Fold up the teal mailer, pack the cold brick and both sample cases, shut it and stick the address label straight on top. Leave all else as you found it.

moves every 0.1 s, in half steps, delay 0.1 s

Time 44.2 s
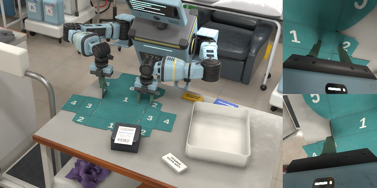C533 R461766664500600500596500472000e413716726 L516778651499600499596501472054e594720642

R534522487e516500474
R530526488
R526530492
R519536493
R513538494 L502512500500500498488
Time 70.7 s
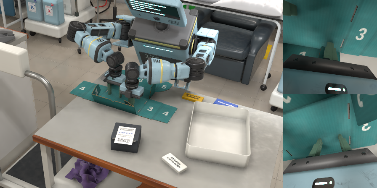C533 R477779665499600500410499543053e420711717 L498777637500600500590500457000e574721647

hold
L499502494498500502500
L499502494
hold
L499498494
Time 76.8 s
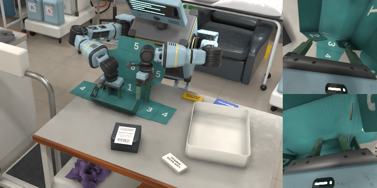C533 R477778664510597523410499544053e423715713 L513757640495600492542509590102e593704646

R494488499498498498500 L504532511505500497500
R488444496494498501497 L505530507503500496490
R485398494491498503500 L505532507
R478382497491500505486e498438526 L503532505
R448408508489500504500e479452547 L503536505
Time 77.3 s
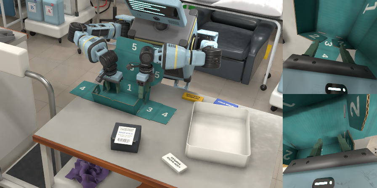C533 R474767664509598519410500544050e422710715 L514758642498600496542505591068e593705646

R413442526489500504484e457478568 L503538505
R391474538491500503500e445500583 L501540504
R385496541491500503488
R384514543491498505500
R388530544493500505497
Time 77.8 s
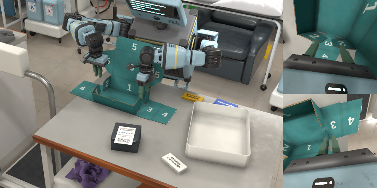C533 R454752670506599510410501544013e411705735 L514759642498600496542505591067e593705645

R394546545493500505500
R400560544491500505495e471536587
R411562539491500505500
R428552534493500505500
R459532520
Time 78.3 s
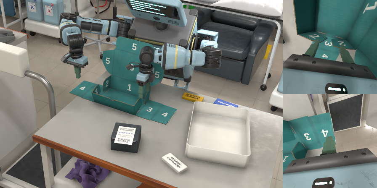C533 R423764684501600501410500544000e401715758 L514759642498600496542505591067e593705646

R485512504
R499502496500500500500
hold
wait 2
R500500498
R502500498
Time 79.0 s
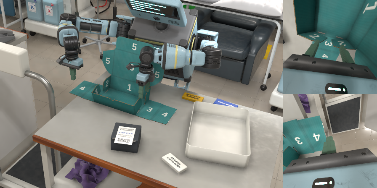C533 R417768687500600500410500544000e401718763 L514759642498600496542505591067e592705646

hold
hold
hold
R502530498 L503540505498502500500
R504554499 L503542505498504500488
R502552498500502500500 L503544505498504500500
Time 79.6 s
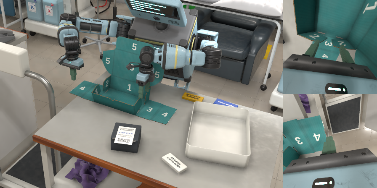C533 R418770687500600500410500544000e401718763 L514759642498600495542505591067e593705646

R502536498 L504544503498502500478
R502526500
R500520498
R498514498
hold
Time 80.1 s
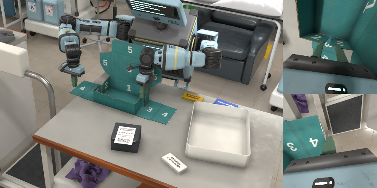C533 R419780687500600500410500544000e400721763 L514761643497600494543506590039e593706645

hold
hold
R507496493
R512494490
R511496492
R507498495
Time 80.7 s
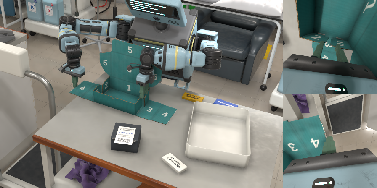C533 R420780686500600500410500544000e400721761 L514761643497600494543507590039e593706645

R507490495
R507480495
R509474493
R511472494
R513468492497498493500e502486500
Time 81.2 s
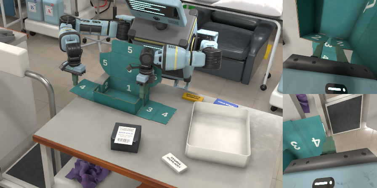C533 R420776685499600500410499544000e400720761 L514761643497600494543507590039e593706645

R518468489494498487500e501486506
R522470487489500478500
R526472486486500472500
R531478484485500467500
R533480481483500463500
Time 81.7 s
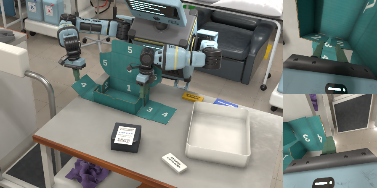C533 R424768684513599493411515544000e400718763 L514761643497600494543507590039e593706645

R535476481483500465500
R533464481482500469512
R537460479486500472500
R544460476488500474524
R552468473489500476500
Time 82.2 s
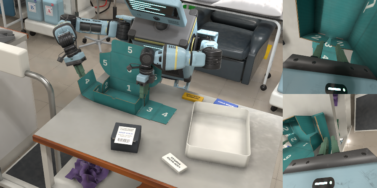C533 R433759679541589479420546539012e400721767 L514761643497600494543507590039e593706645

R559478470489500478521 L504530503
R566490467491500480500 L505532505511500494500
R570504464492498483526e502500470 L505534507520500489497
R570520464496498489500e504498462 L507536507526500488500
R566530465500500498514e507492453 L505536507526500486493
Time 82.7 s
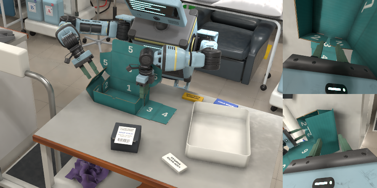C533 R450754671558576471431564533061e400721762 L514761643500600501544500590038e592707645

R553526471506500511500 L505534505518500490500
R540520478511500522489
R524516485513500524500
R511516492513500524485
R502518498518500527500
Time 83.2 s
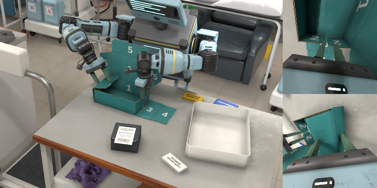C533 R463760665551582475426557536068e403716748 L514762644505599513543486589029e589710645

R500522500526498532495
R500526502531496535500
R499530504535496534491
R497534506538494532500
R497538508538494528490e547482430
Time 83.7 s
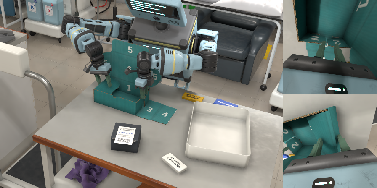C533 R464765665522597499413520545047e411709733 L514762644505599513543486589029e589710645

R493540509530496515500
R495542507518498501490
R489536506509500497500
R493528503503500496490
R487518504502500498489
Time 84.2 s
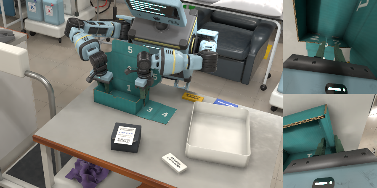C533 R462773667510597521410500544028e417708722 L514762644505599513543486589029e589710645

R485518506502500500490
R483518508504500503490
R483516508504500503490
R483516508503500505490
R485516506505500505490
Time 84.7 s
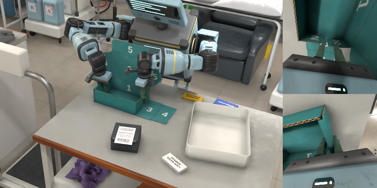C533 R461773668513597520410503544021e416709724 L515762644505599513543486589029e589710645

R485516506505502505490
R487516506505502505491 L500530502
R487516504505500505491
hold
R489516504
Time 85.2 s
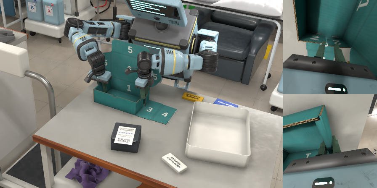C533 R461773668512597520410503543014e415709724 L515762644505599513543486589029e589710645

R489516504503502505513
R490518502499502506500
R494516499495500505500
hold
R499502496498500500474 L500530502500500498500
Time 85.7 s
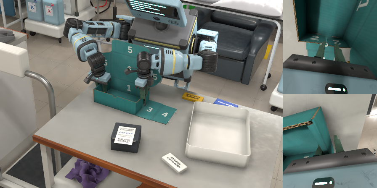C533 R459776669509598519410500544026e415710725 L514762644506599513543485589028e588710645

R498502498500500500500
hold
hold
R494502499500500500500
R494498497492500501500
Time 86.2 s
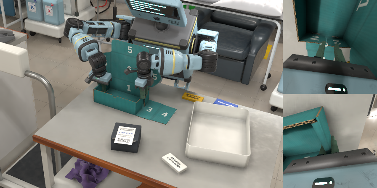C533 R460776668508598519410499544009e415710724 L514762644506599514543485589029e588710645

R495492495487500504500
R493488493485500504500
R493486493488500502510
R493490493488500500505
R497496495490500499491
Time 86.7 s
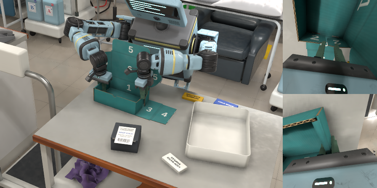C533 R459774668505598516410498544017e415708725 L514762644506599514544485589028e588710645

hold
R496502497500498498500
R500510502513498492500
R501518506529500484497
R503526509533500481505
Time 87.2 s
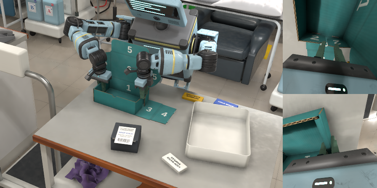C533 R459773668507598517410499544009e415709725 L514762644506599513543485589028e588710645

R503534509531498480500
R501546504522500487500
R500552500e504522488
R500550500505500495500 Le502506498
R500546502
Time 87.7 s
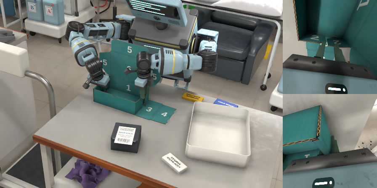C533 R460777670516593534410499544010e418713720 L514762644506599513543485589029e588710645

R500544502
hold
hold
R501536504 L498494490487500504517
R501532504 L497464479476494509508
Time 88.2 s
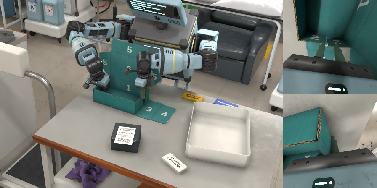C533 R460777670515593533410499544009e417712720 L514762644506599513543486589029e588709645

L519458468478468509500
L550472465489444504482
L568490464496432501500
L568500466500430500491e566488504
L566512467502428500500e562492505
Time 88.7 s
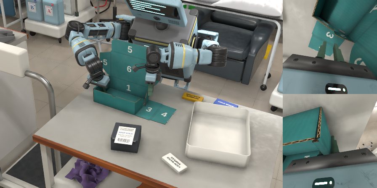C533 R460777669515593532410499544009e417712720 L524754637500600499509501600023e601703646

L566518467500428500494
L564528467500428498500
L559534468500430498500
L557540468500428500500
L555542468500430500492
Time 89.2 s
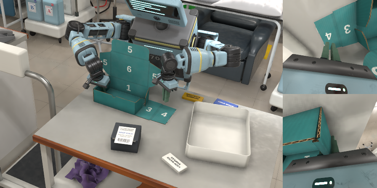C533 R460777669515593532410499544009e417712720 L542759629500600500444500583007e617703647

L551540471502436500500e541510508
L542534476500448500500
L522520485500470500500
L505510493500490498500
L499502496
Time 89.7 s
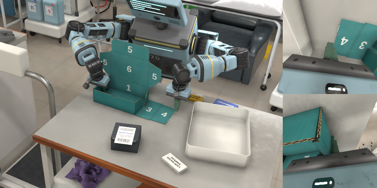C533 R460777669515593532410499544009e417712720 L554768623499600500410500544000e627707649

hold
L497506495
L495530493502498500500
L495554491
L495552491
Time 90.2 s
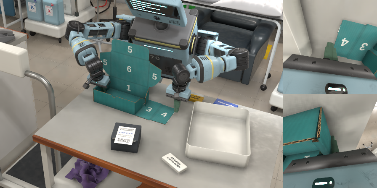C533 R460777669515593532410499544009e417712720 L554770622500600500410500543000e627708648

L495538493
L497528495
L498524498
L498516498
hold
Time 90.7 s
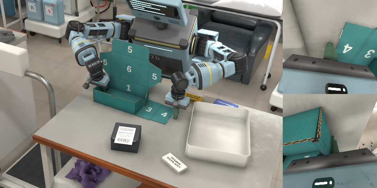C533 R460777669515593532410499544009e417712720 L554779621500600500410500543000e626712647

hold
L485512506
L472508512
L470506514500500500500
L481504507
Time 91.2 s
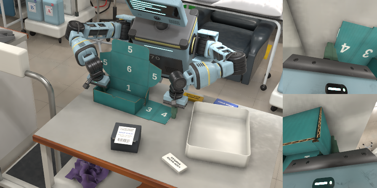C533 R460777669515593532410499544009e417712720 L552779623500600500410501543000e624712647

L490496502
L490484502e496488501
L488474502e497482504
L485472504
L481472505505500507500
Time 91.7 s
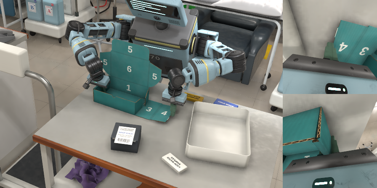C533 R460777669515593532410499544009e417712720 L550775624501600499409501542000e623709647

L477468507508500513500
L473470508511500522500
L468474509514500530500
L462480513515500535500
L457484514516500539500
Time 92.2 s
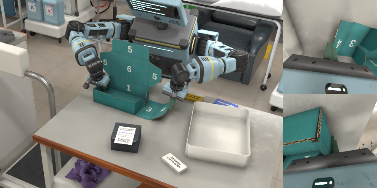C533 R460777669515593532410499544009e417712720 L546766626484598508411482542000e626709648

L459480514517500537500
L464466513515500533512
L459462516514500528500
L453462517512500526527e500500500
L444468520511500524500
